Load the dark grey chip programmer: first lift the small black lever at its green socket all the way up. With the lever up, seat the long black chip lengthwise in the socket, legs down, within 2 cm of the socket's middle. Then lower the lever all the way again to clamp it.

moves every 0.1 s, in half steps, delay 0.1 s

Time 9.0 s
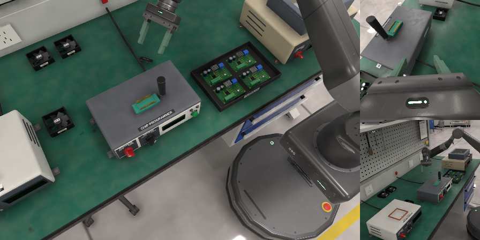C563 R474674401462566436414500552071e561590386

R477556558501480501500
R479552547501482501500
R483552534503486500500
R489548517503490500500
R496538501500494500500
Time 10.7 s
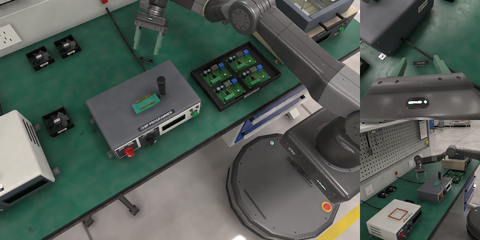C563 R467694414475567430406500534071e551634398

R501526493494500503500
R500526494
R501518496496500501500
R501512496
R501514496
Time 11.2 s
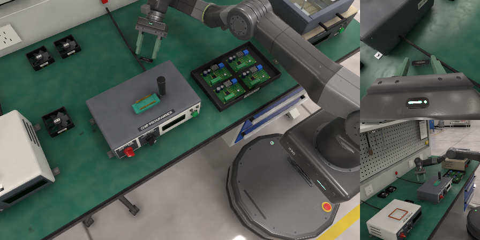C563 R467700413474564428406500534056e551640399

R501512493
R503512494
hold
R501506496
R501504496501500499488
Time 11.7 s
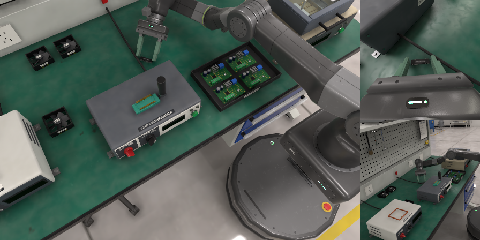C563 R467702413473564428406499535056e551641399

hold
hold
R501504496
hold
hold
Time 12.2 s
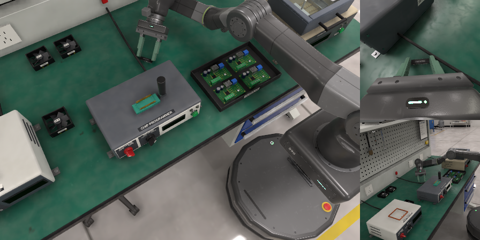C563 R467702413473564428406500535051e551641399

hold
hold
R501504496500500500514
R501504496500500500505
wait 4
R499500496
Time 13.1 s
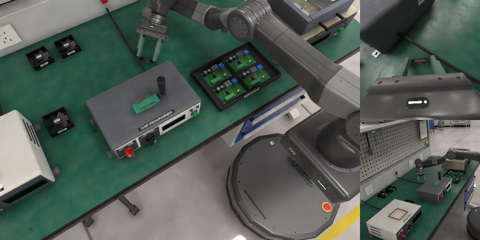C563 R467702413473564428406500534055e551642399

hold
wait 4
R499500496501500499490
hold
hold
hold
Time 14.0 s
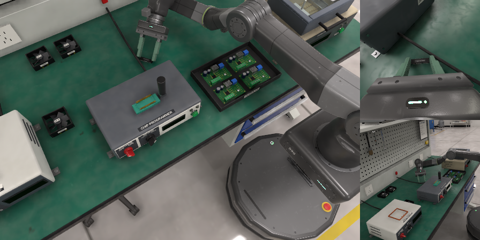C563 R467702413474564428406500534051e550642399

hold
R500500497500500500494
hold
hold
R500470494499508499505
R498442490496516496500
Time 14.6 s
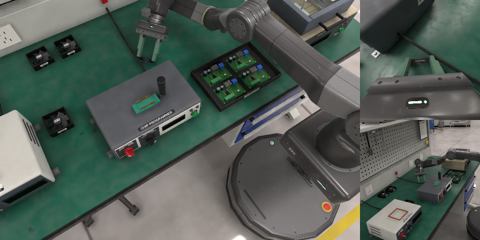C563 R467702413474564428406500534051e550642399

R500432486494524494500
R501446484493532493500
R503450483493536490500
R501452482493536490500
R500454477494536492500
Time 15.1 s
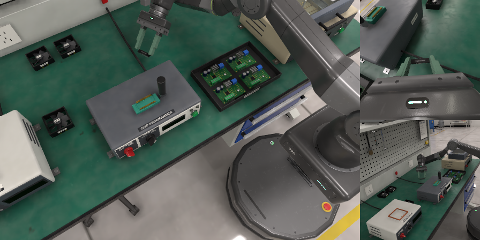C563 R466688409460562432417509556051e554615395

R501456476496536493500
R503456472497536492500
R503458469498538490500
R504458467500538492500
R505460466499536493500
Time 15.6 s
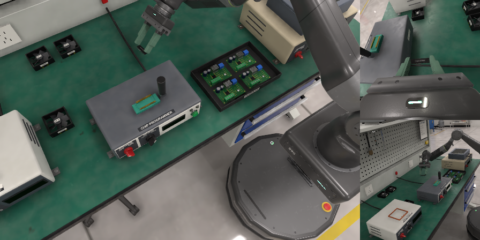C563 R466676403444563446443517580051e559591385

R505462463499536493500
R505462460501536493500
R505462458504538493500
R507464456503538494500
R508466452503536494500
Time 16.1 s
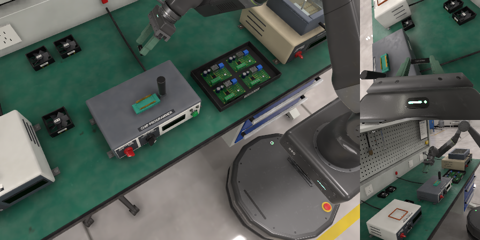C563 R467666393433567469475520595051e566571370

R509466450503536494500
R509468448504538496500
R509468445504538499500
R511470440504538499500
R512472436504538499500
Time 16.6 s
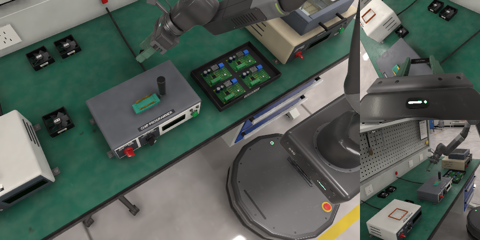C563 R470657379429570495511518598051e572557350

R513476432506538500500
R513478429507538501500
R515484425507538501500
R515492422507536501500
R515508422508536500500
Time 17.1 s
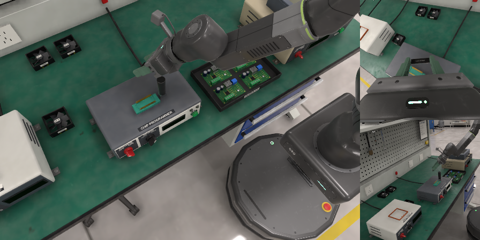C563 R473651361432569524545513588051e578550331

R513522429508538500500
R508540449510538498500
R504552473511536497500
R501552496511532497500
R500546508510528498500
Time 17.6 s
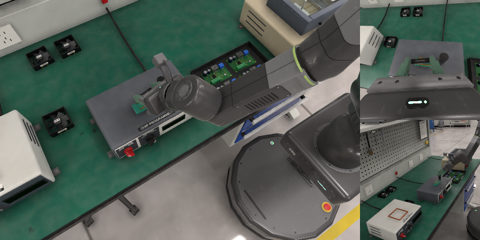C563 R475659345446567551573506569051e569554317

R500540514508522497500
R499534516506516497500
R502520510
R501506504500504500500
hold
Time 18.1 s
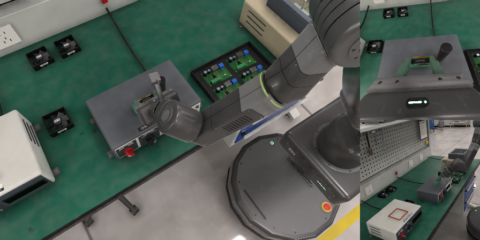C563 R474670348458564564584500555051e557562313

hold
hold
R499512507
R497524514
R497524514
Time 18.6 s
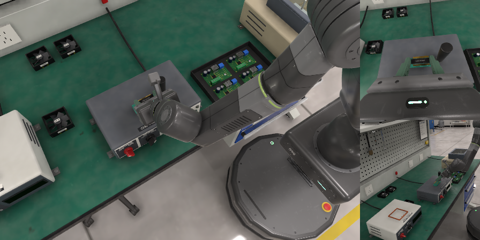C563 R474671349459564564584500554051e556563313

R500518506
R501516501
R503514500500500500514
R503508500500502500509
hold
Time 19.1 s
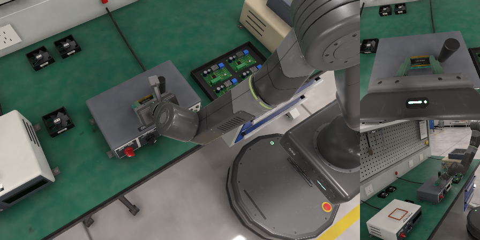C563 R473677351459564565584500554051e552566315

R501498499500500500500
hold
hold
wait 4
R504498501
hold
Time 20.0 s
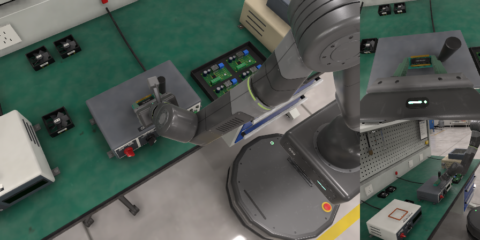C563 R473677351459564565585500553060e551567315

hold
hold
R503476500
R503452500
R504440501
R506444506
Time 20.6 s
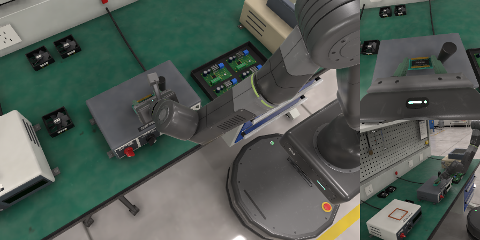C563 R473672351459564565585500553060e554564315

R511456514
R520470520
R530486521
R537498522
R541508524
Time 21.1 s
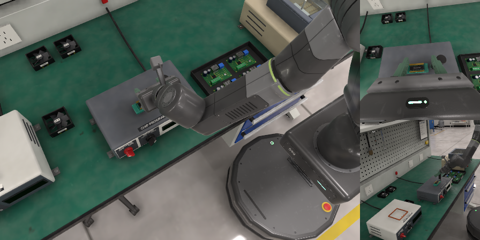C563 R477663355459565565585500553060e562558316

R540514522
R536522521
R531526517
R524526512
R517522508
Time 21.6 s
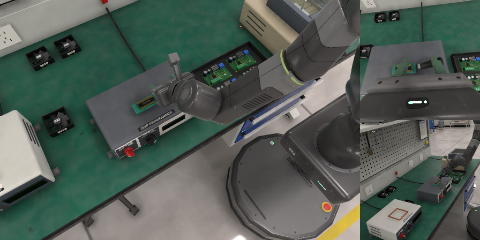C563 R486667361459564565585500553060e564557321

R511520506
R510516504
R507508501
hold
hold
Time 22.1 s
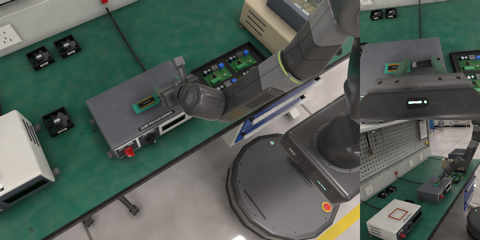C563 R489672362459564565584500554059e562558323

R501474496
R498446487500500500540
R486426466
R475424448
R473432445
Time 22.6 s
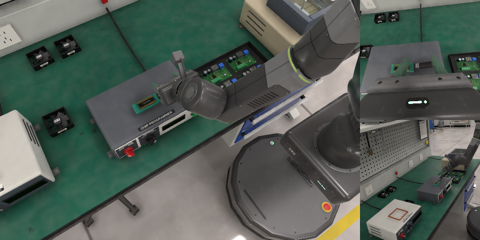C563 R487662359459564565584500554068e568554319

R477442452
R483454463
R490466473
R496482487
hold
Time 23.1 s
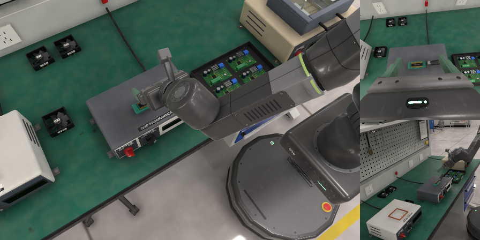C563 R481648347459564565584500554099e574551313

hold
hold
hold
hold
hold
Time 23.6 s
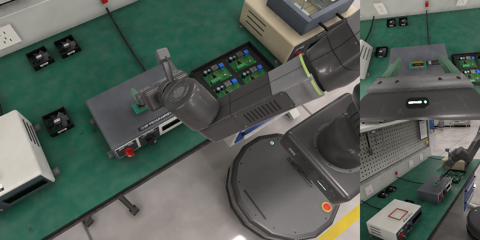C563 R481648347459564565584500554099e574551312

hold
hold
hold
hold
hold
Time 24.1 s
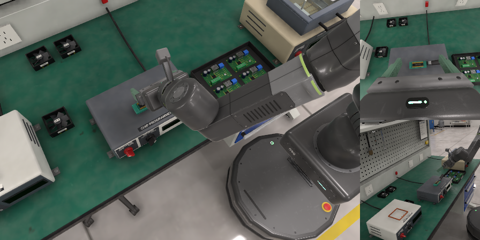C563 R481648347459564565584500554099e574551312

done
